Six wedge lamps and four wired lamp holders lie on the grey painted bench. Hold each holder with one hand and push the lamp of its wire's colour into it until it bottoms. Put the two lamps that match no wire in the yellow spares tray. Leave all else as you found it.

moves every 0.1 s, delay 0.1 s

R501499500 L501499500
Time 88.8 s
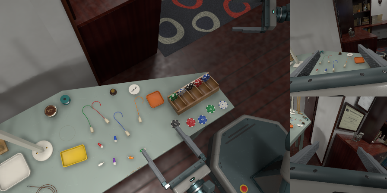C569 R598720436401513510507480598128e709770389 L514703293443510582582504557128e613745204

L497499500499500499500
L490501500497499497500
L477504501493498494500
L463507502489497491500
L451510502485496488500
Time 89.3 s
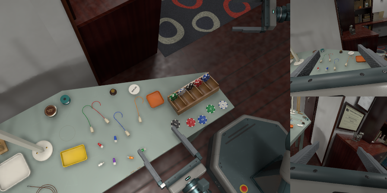C569 R597720437401513510507480598128e709770389 L509704293443517580582503558128e608742202

L445512502484495486500
L443513501483494485500
L443515500482494485500
L448519496482494485500e436454506
L457525491482494485500e446466512
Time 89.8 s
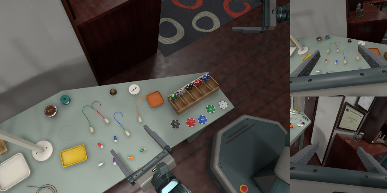C569 R597720437401513510507480598128e709770389 L485710293445546569578500562128e580723197

L476528484482494485500e463474509
L499530479483494486500e481484504
L514526478485495488500e493496503
L520520482489496491500e499503502
L516511489493498494500e500503501
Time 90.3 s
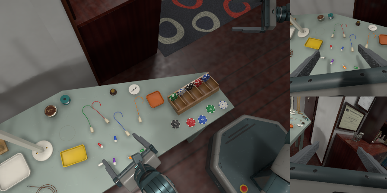C569 R598720437401513510507480598128e709770389 L480722286452571551573500568128e566713200

L510506494
hold
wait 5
L502498500
L503497500
hold
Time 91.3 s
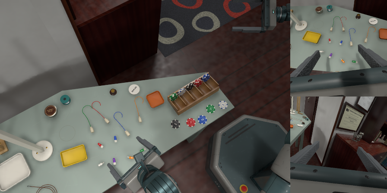C569 R597720437401513510507480598128e709770389 L483724284455575547572500569128e566714200

hold
hold
L501500500500500500460
L502504506501500501460
L504511514502501502460
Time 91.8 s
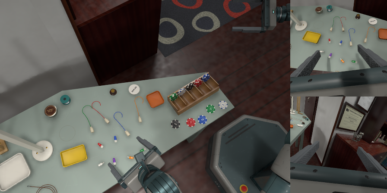C569 R597720437401513510507480598128e709770389 L483724285455575547572500569111e566714200

L507521527503503503460
L508531537504504504460
L509537542505505504482
L508538541505505504500
L505531531504503503500
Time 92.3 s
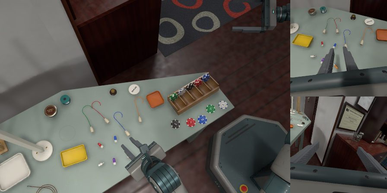C569 R597720437401513510507480598128e709770389 L485734296454572552575500566030e567719202

L503523520503502502500
L501512510
L501505504
hold
hold
